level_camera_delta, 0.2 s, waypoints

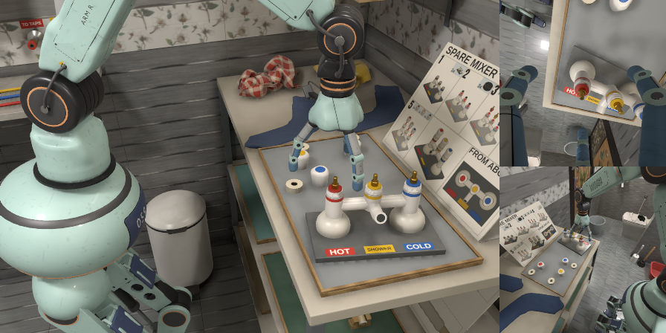R 132 470 719, 0 100 0, 100 0 -5, 131, tips 0 -74 148, 63 37 149, -63 37 149. Base. Camera 645, -3 54 84, 100 6 0

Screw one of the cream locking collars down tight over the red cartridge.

R500497500500500500510t500498498i502502498m498501498 B500500500
